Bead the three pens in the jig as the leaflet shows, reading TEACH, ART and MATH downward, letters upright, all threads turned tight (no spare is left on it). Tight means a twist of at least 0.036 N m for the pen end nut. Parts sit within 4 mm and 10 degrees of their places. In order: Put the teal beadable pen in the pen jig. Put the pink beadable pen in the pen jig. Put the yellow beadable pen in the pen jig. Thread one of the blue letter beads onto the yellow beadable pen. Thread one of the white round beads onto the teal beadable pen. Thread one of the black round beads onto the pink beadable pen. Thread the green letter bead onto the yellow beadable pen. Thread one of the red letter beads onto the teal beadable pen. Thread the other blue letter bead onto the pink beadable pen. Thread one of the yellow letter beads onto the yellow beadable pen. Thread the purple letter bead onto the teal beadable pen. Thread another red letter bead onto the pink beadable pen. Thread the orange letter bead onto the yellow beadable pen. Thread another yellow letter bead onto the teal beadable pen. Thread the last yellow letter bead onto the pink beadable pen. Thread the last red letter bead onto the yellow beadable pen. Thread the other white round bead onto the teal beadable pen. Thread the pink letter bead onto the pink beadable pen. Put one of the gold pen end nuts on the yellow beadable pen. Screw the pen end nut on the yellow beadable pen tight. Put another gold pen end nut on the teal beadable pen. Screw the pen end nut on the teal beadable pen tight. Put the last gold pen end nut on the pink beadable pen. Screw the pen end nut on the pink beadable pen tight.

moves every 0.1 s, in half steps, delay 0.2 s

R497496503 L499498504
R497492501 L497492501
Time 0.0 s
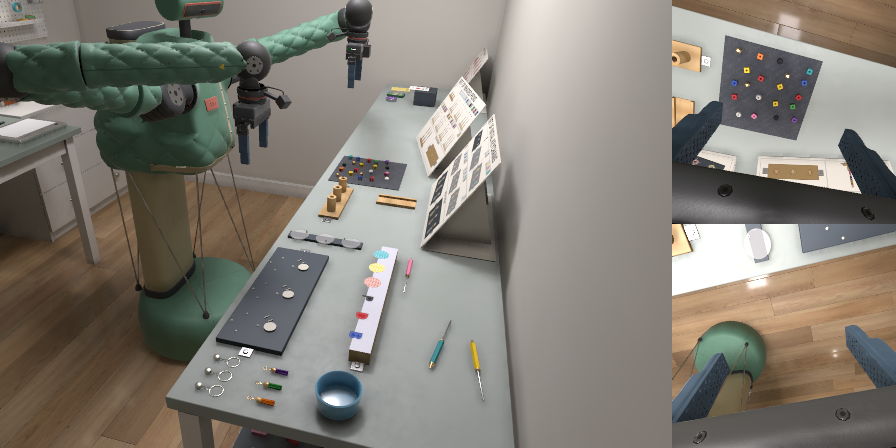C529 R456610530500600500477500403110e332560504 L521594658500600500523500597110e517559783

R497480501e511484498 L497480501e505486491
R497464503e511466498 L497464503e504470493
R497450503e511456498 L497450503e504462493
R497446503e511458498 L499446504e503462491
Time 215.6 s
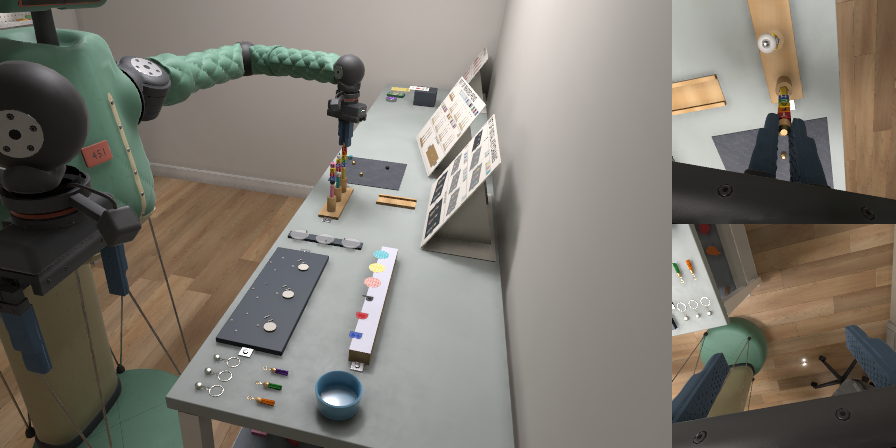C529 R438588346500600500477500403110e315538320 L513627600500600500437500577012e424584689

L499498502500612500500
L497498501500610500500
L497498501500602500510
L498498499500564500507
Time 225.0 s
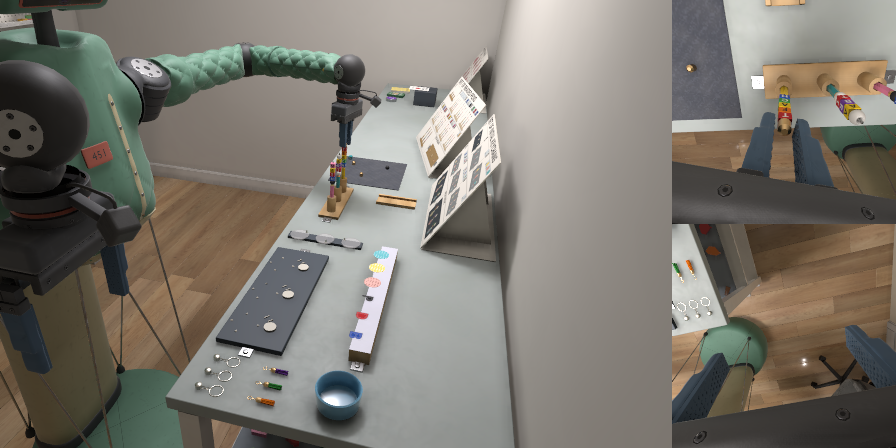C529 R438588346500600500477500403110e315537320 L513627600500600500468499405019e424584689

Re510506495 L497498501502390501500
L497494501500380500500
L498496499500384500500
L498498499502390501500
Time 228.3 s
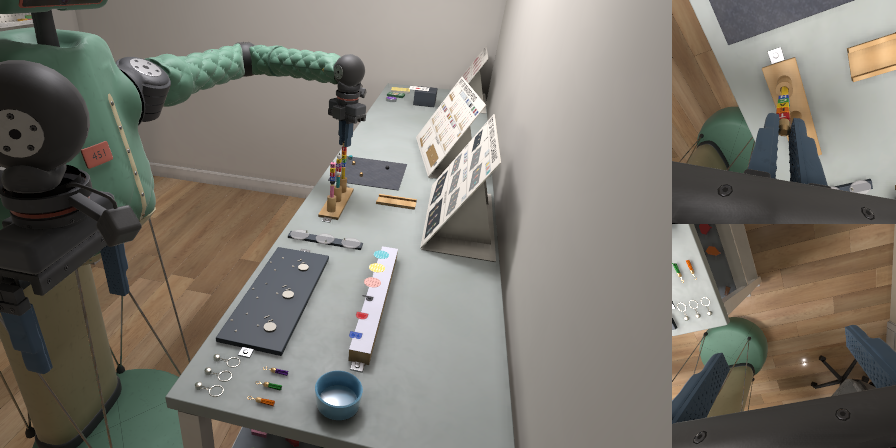C529 R438588346500600500477500403110e315538320 L513627600500600500563500422012e424584689

L498496499500610500500
L498496499500612500500
L497498501500610500500
L497498501498610499500
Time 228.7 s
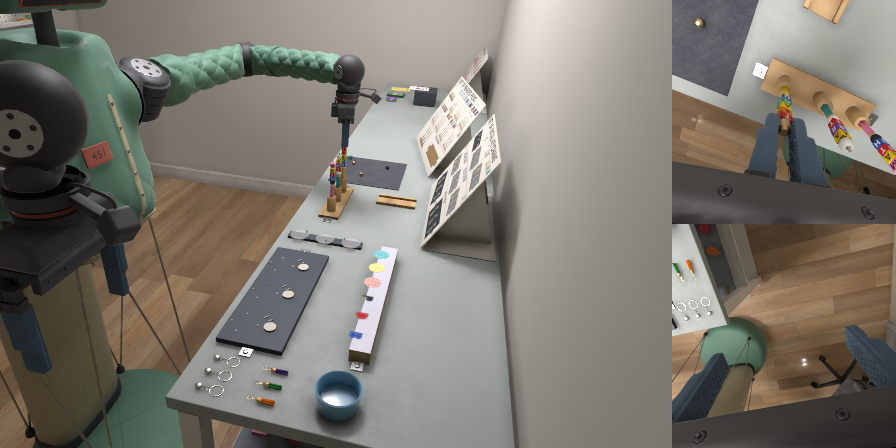C529 R438588346500600500477500403110e315538320 L513627600500600500474500404012e425584689

L497498501498612499500
L497498501500610500500
L497498501500612500500
L498498499500612500500
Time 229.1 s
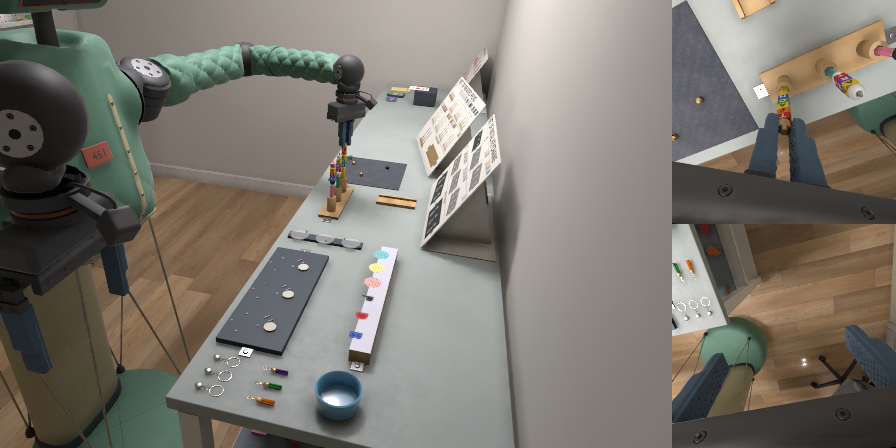C529 R438588346500600500477500403110e315538320 L513627600500600500411500454012e424584689

L498496499500612500500e510500497
L497496501500610500500
L497498501500608500500
L497500501500610500500
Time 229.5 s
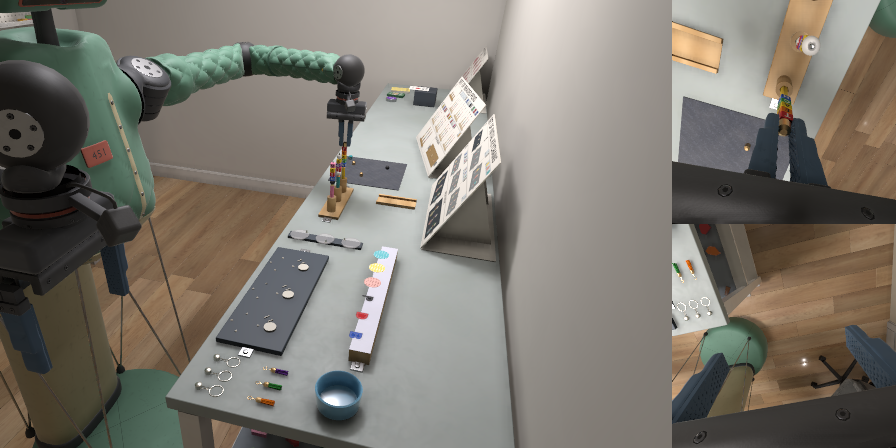C529 R438588346500600500477500403110e315538320 L513627600500600500407500536012e424583689

L497496501500610500500
L497496501500610500500
L497496501500610500500
L497498501500610500500
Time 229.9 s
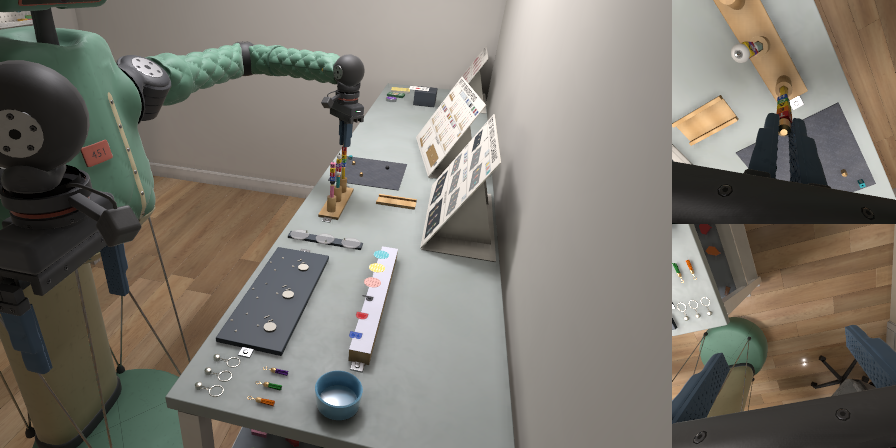C529 R438588346500600500477500403110e315538320 L513627600500600499464501593012e424583689

L498498499500610500500
L498498499502588501510
L497498501502540501507
L497498501500510500500
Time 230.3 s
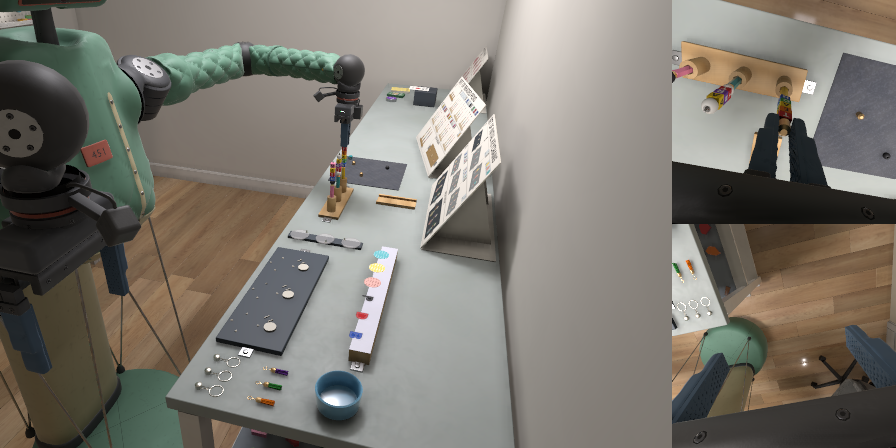C529 R438588346500600500477500403110e315538320 L513627600500600500533501594012e424584689

hold
L498496499500474500500
L498496499500430500500
L498498499500400500500
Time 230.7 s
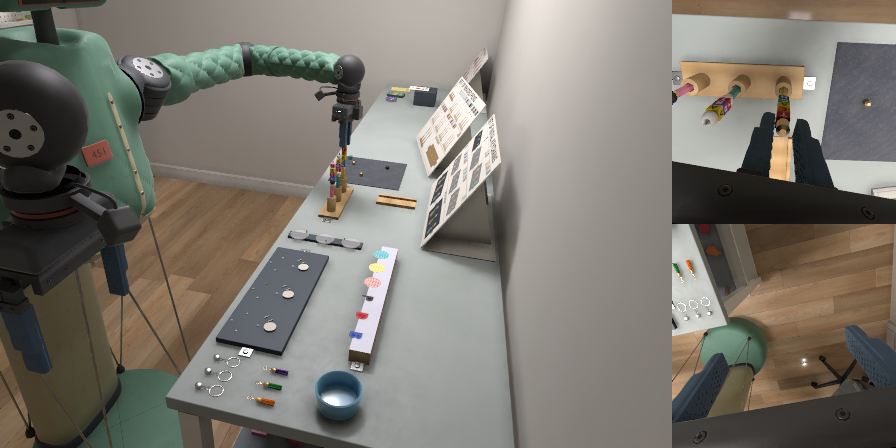C529 R438588346500600500477500403110e315538320 L513627600499600500536500593019e424584689

L497498501500392500500
L497498501500390500500
L497498501500388500500
L498498499500390500500
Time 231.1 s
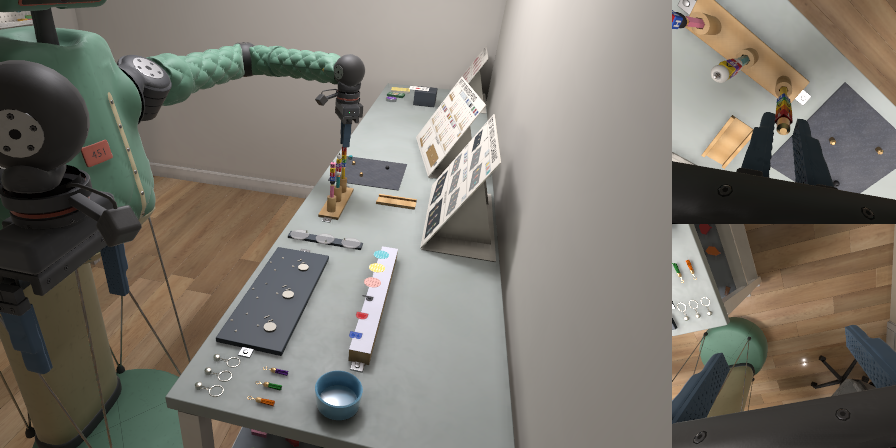C529 R438588346500600500477500403110e315538320 L513627600499600500459500591019e424584689

Re508498501 L498496499502388501500e510500497
L497496501502390501500
L497494501500376500500
L497496501500374500500
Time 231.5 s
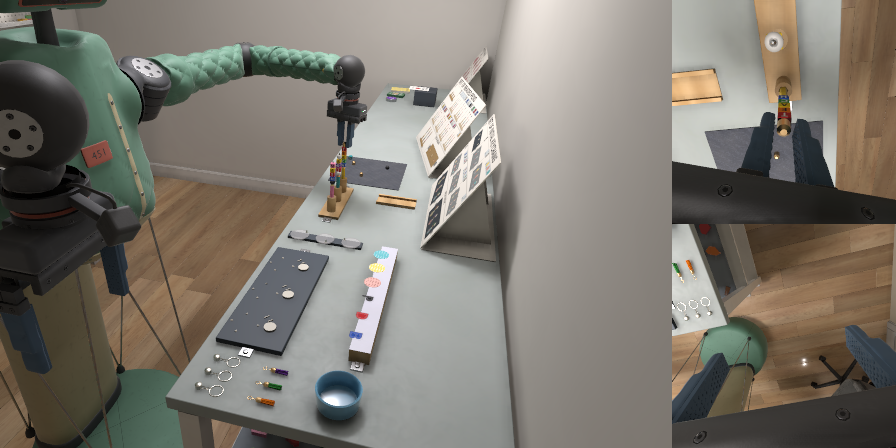C529 R438588346500600500477500403110e315538320 L513628600499600500412499548019e424584689

L497498501500384500500
L498498499500390500500
L498498499502388501500
L497498501502390501500
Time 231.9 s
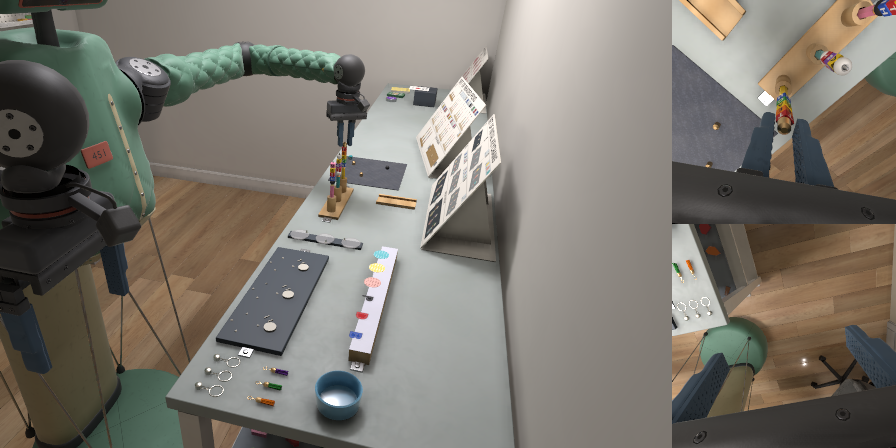C529 R438588346500600500477500403110e315538320 L513627600499600499409499459019e424584689

L497498501501388498500
L497496501501388498500
L498496499500388500500
L498498499500414500500
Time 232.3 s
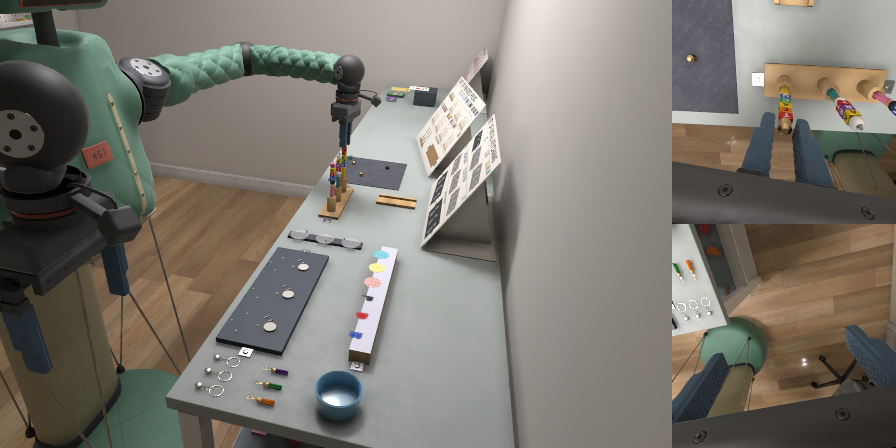C529 R438588346500600500477500403110e315538320 L513627600500600500479500402019e424584689

L497498501500458500500
L497498501
hold
hold
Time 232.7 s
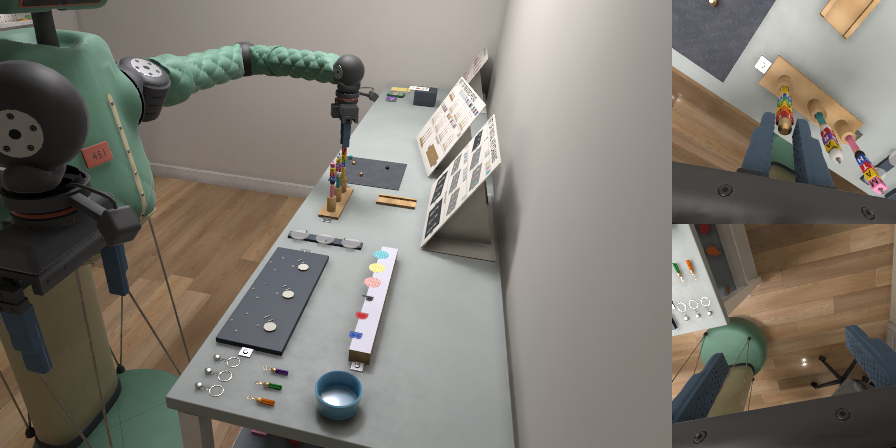C529 R438588346500600500477500403110e315538320 L513627600500600500519500402019e424584689

L498498499500502500494
hold
L497498501500500500500
L497496501500500500496
hold
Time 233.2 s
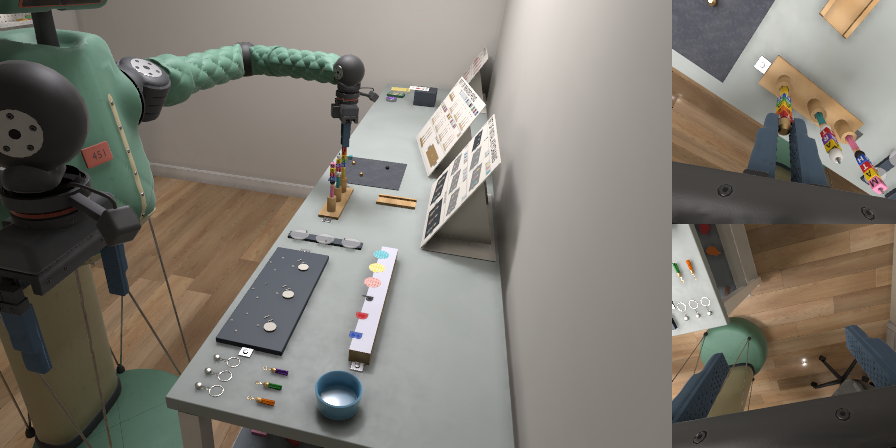C529 R438588346500600500477500403110e315538320 L513627600500600500518500402013e424584689

L498498499500500500496
L497498501500524500500
L497498501500566500500
L498496499500594500500
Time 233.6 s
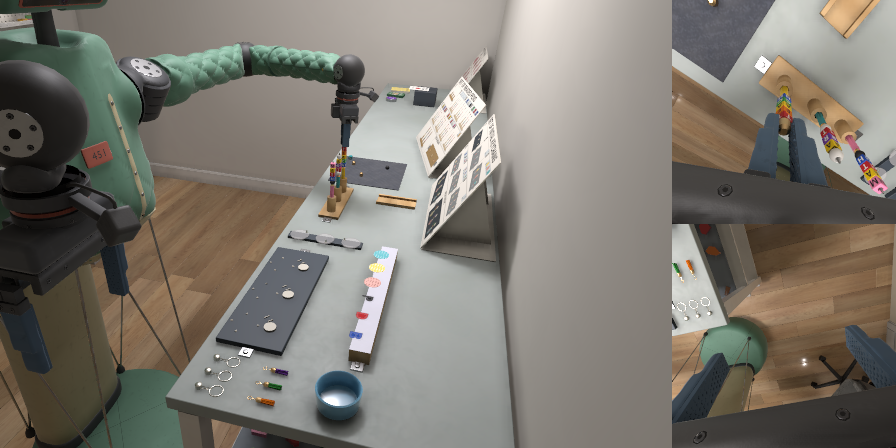C529 R438588346500600500477500403110e315538320 L513627600500600500515500401012e424584689

L498496499500604500500
L497496501498602499500
L497496501498606499500
L497496501500604500500
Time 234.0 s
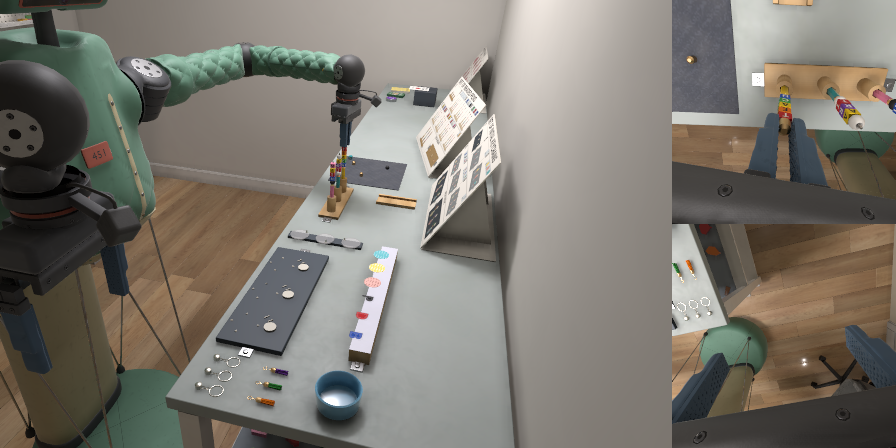C529 R439588346500600500477500403110e315538320 L513627600500600500440500420012e424584689

L498498499500606500500
L498498499500604500500e509500499
L498498499500606500500
L497498501500604500500
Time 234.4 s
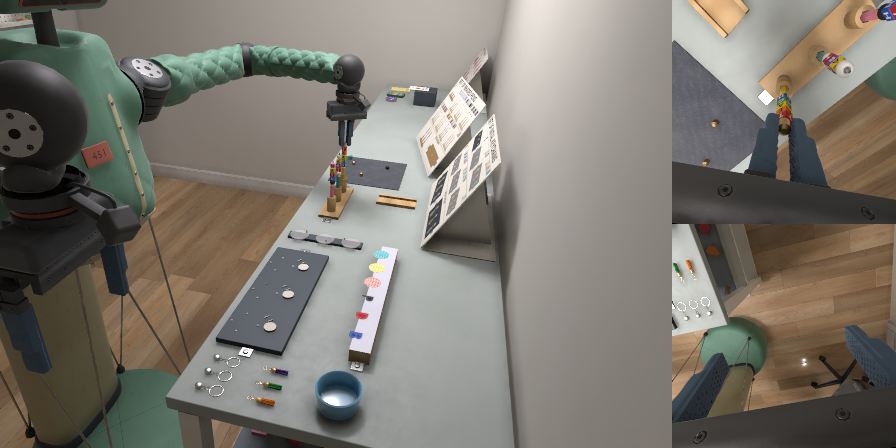C529 R438588346500600500477500403110e315538320 L513627600500600500403500477012e424584689

L497498501500606500500
L497496501500604500500
L497496501499604502500
L497496501499606502500
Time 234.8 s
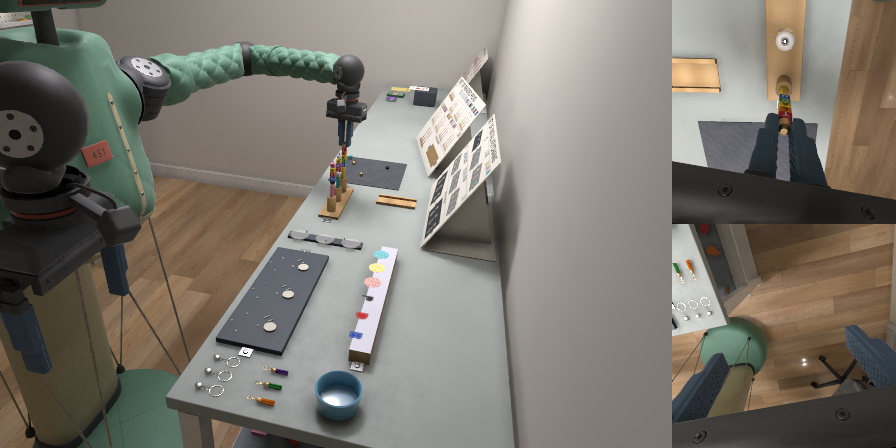C529 R438588346500600500477500403110e315538320 L513627600500600500420500561012e424584689

L497498501500608500500
L498498499500596500500
L498496499500582500500
L497496501500564500500
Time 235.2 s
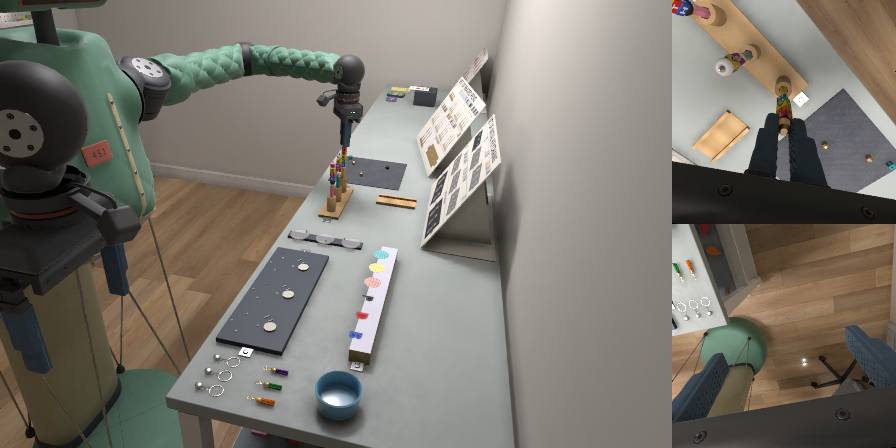C529 R438588346500600500477500403110e315538320 L513627600499600500486500599012e424584689

L497498501500550500500
L497498501500532500500
hold
hold
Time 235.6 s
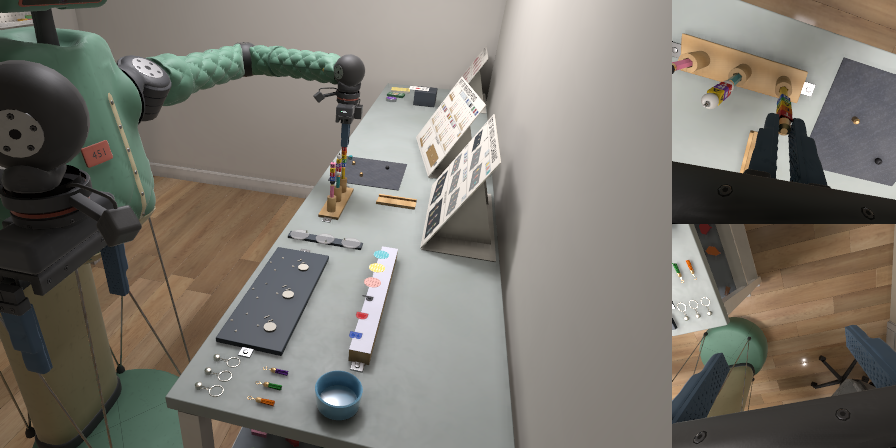C529 R438588346500600500477500403110e315538320 L513627600499600500522500598012e424584689

hold
L497498501500510500500
L497498501500520500500
L497498501500524500500
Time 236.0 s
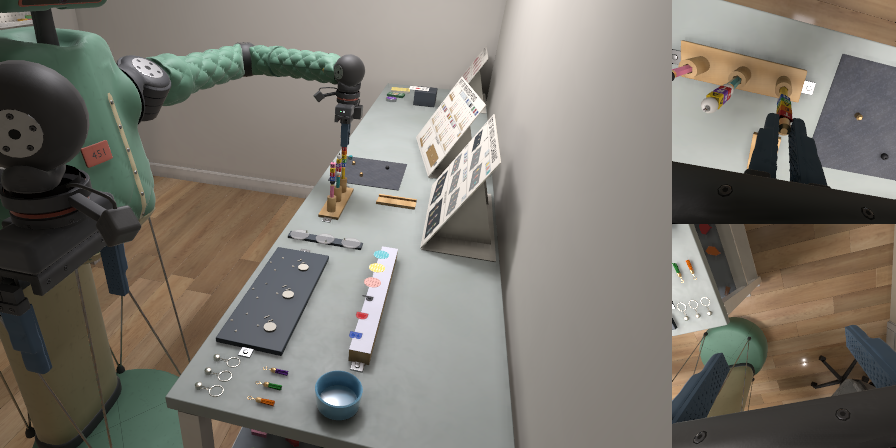C529 R438588346500600500477500403110e315538320 L513627600499600500528500596012e424584689

L498498499500522500500
L498498499500514500500
hold
hold
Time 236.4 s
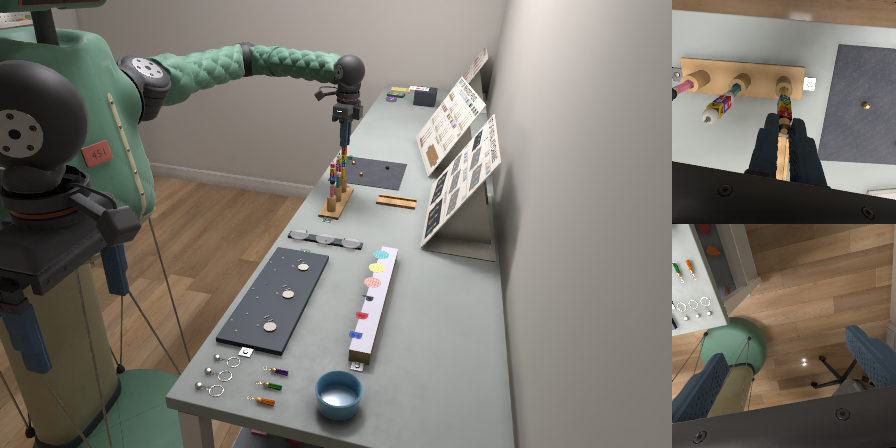C529 R438588346500600500477500403110e315538320 L513627600499600500541500591012e424584689

L497498501500480500500
L497498501501462498500
L497498501501456498500
L497496501500460500500
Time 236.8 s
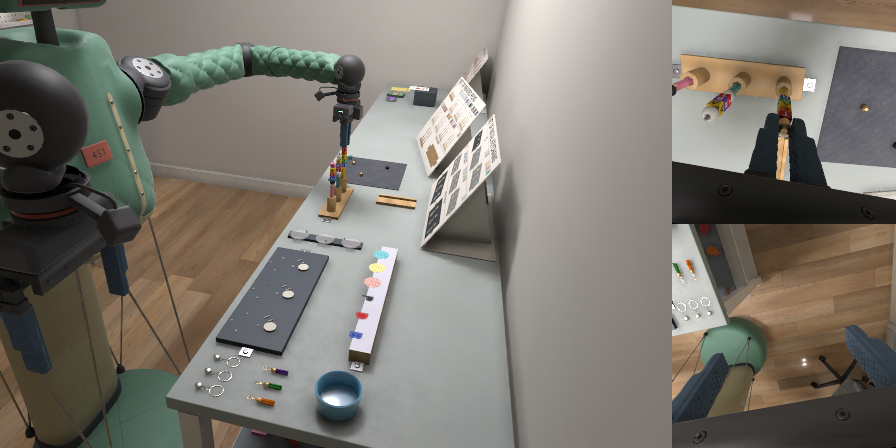C529 R438588346500600500477500403110e315538320 L513627600499600500532500595012e425584689

L497496501500474500500
hold
hold
L500498500500500500510
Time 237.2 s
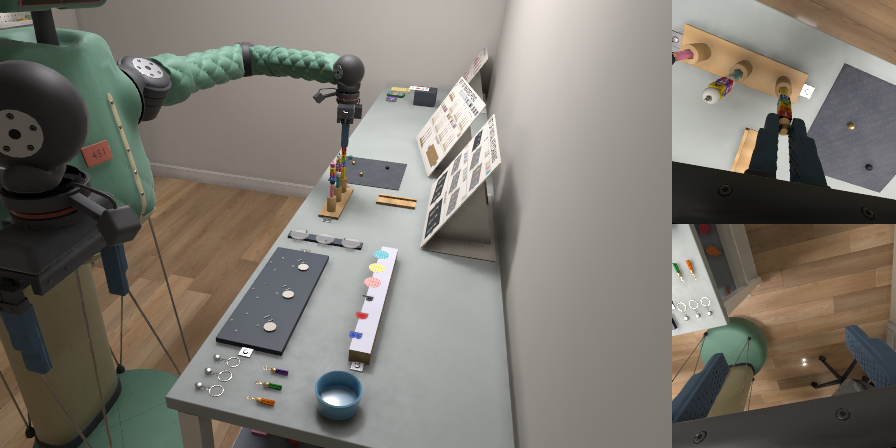C529 R438588346500600500477500403110e315538320 L513627600500600500509500600012e424584689

hold
L497496501
hold
L497494501
L498480499
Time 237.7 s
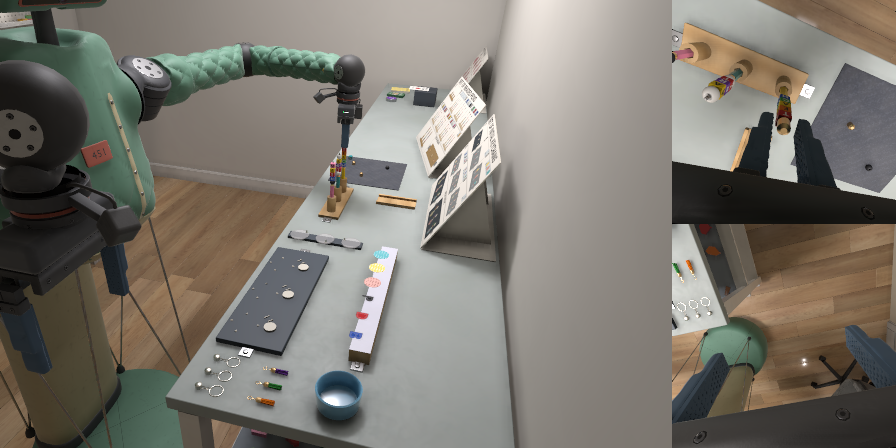C529 R438588346500600500477500403110e315538320 L513627600499600500509500600022e424584689

L501464504500494500500
L507468522500480500500
L516486541500466500500
L525502557500446500500
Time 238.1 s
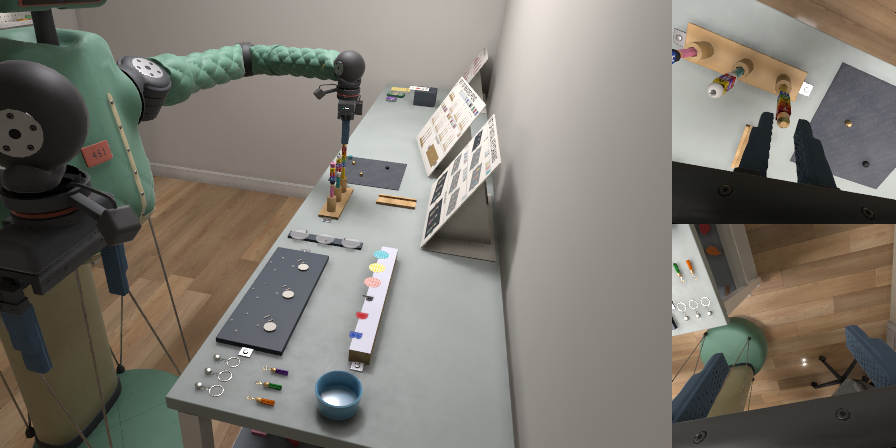C529 R438588346500600500477500403110e315538320 L513623600500600500508500600022e425584689

L529514563500432500500
L527522562500424500500
L524526555501422498500
L521530549501422498500
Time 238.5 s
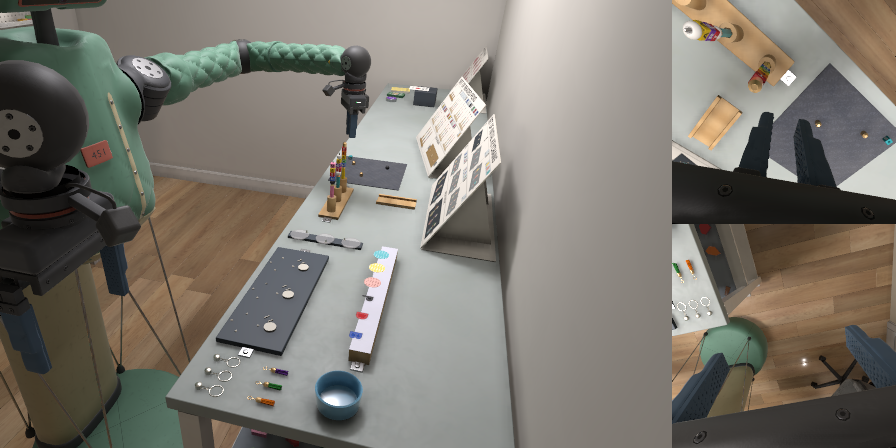C529 R438588346500600500477500403110e315538320 L518623611499600500470500595022e421582690

L519532544500424500500
L517534542500422500500
L519538538501422498500
L516542535501424498500
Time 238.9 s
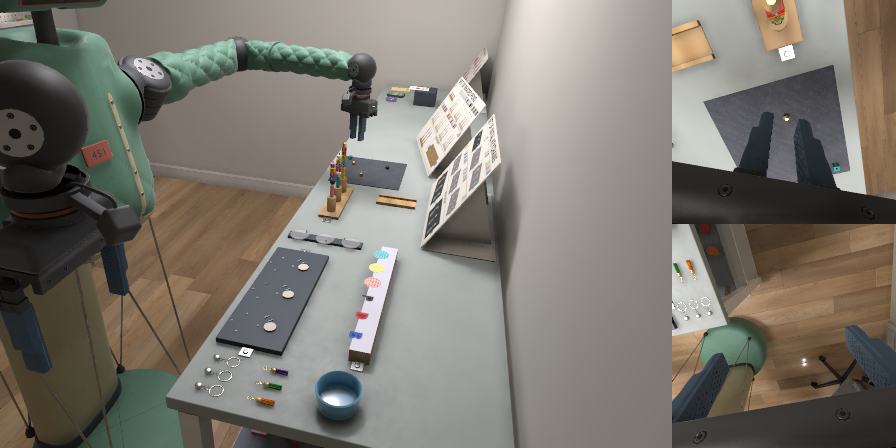C529 R438588346500600500477500403110e315538320 L524630622499600499423500563022e418580691

L514546532500422500500
L513552530500424500500
L510558527502424501500
L508566520502428501500
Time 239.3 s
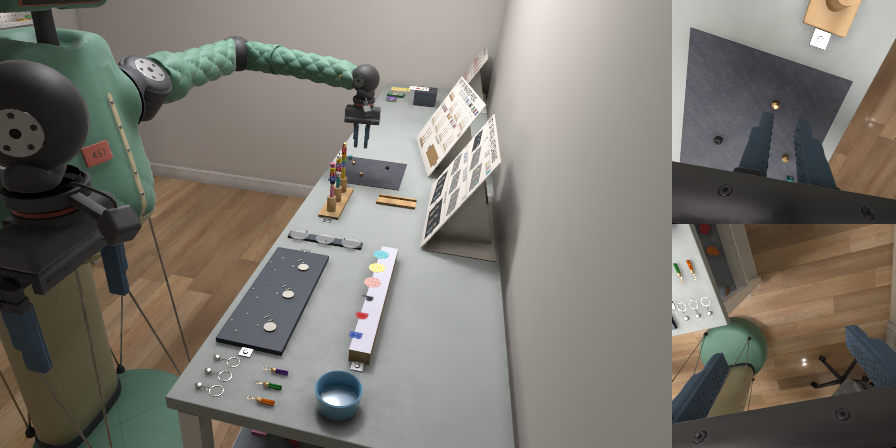C529 R438588346500600500477500403110e315538320 L528641631500600499400500502022e417581691

L504568512501438498500
L500558506501460498500
L499540504501480498500
L498520499500492500500
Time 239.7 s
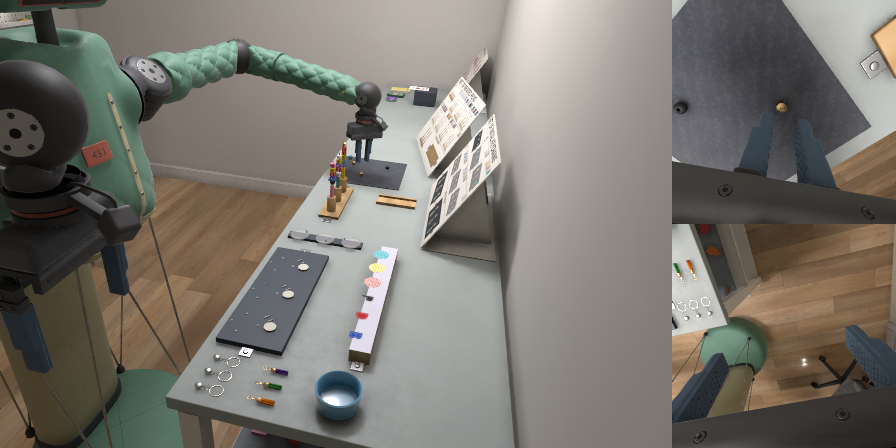C529 R439588346500600500477500403110e315538320 L530655635500600500410500457022e418582691

L496504499
hold
hold
hold
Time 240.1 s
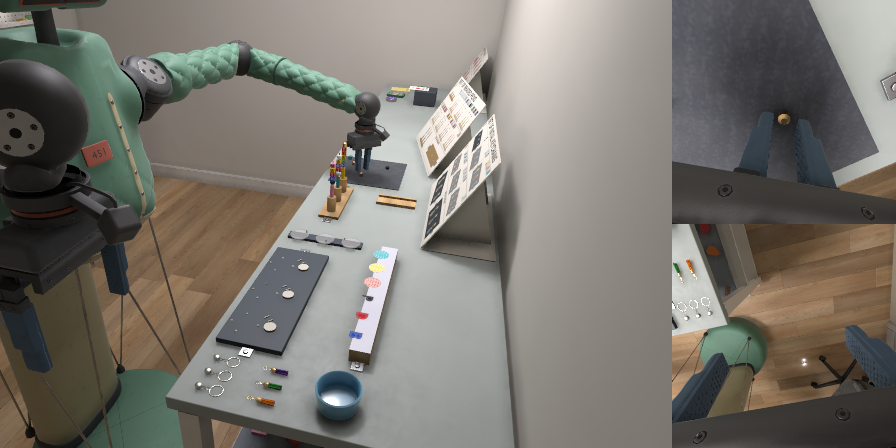C529 R438588346500600500477500403110e315538320 L530661635500600500414500449022e419583691

hold
hold
L499496497
hold
L498496499
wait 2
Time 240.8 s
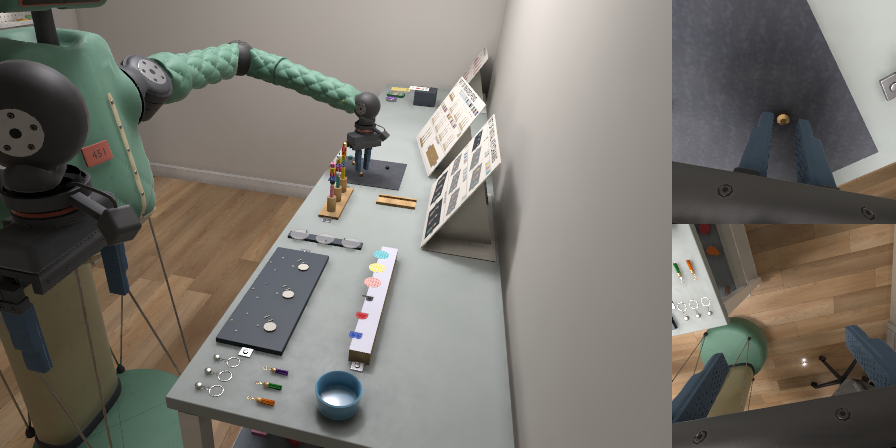C529 R438588346500600500477500403110e315538320 L530661635500600500414500449022e419583691

L497508501
L497520501
L497524501
L497518501501500498500
L498508499
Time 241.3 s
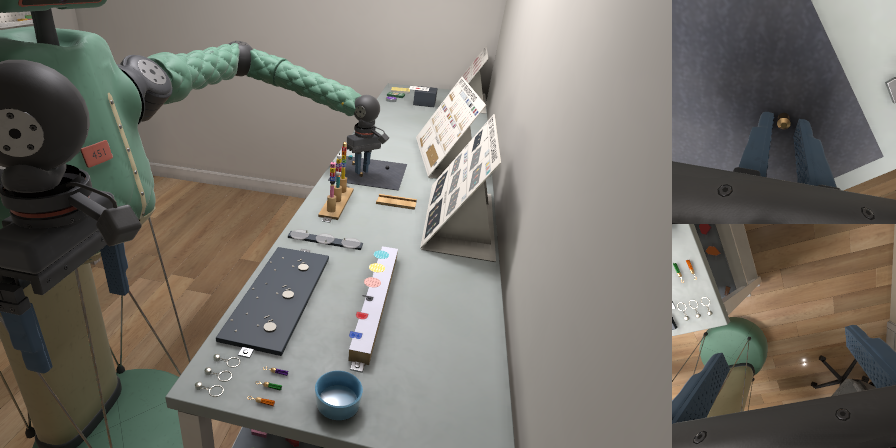C529 R438588346500600500477500403110e315538320 L530665635500600500414500449022e419584690

L498500499500500500494
L498496499500500500500
hold
L500496500500500500494
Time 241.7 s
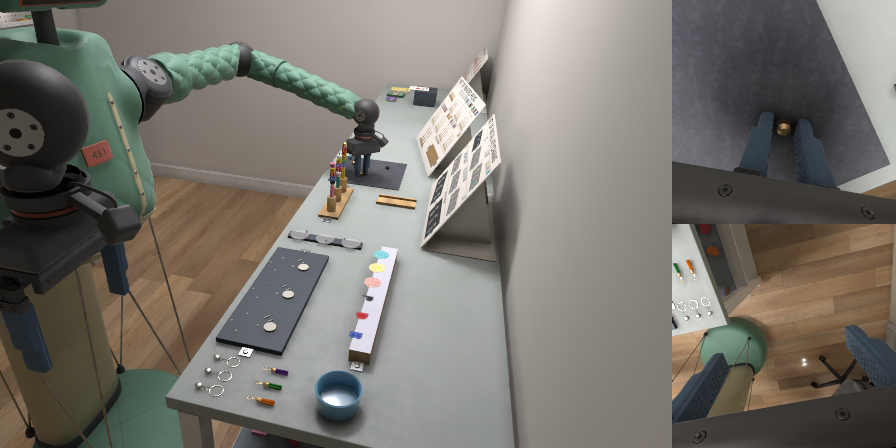C529 R438588346500600500477500403110e315538320 L530666635500600500414500449016e419584690

hold
hold
L498494499
L496476499501496498497
L496454499501490498505
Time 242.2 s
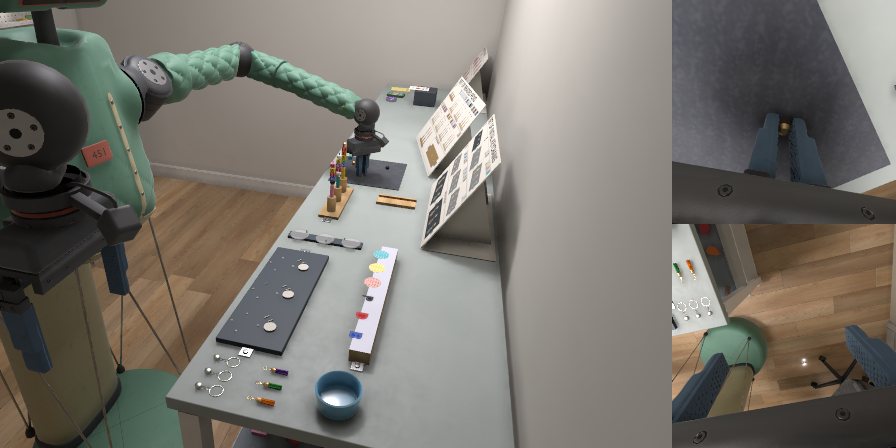C529 R438588346500600500477500403110e315538320 L530666635500600500414500449012e419585690

L496432494500472500500
L493420489499452502500
L490418480500436500500
L488422473500428500500
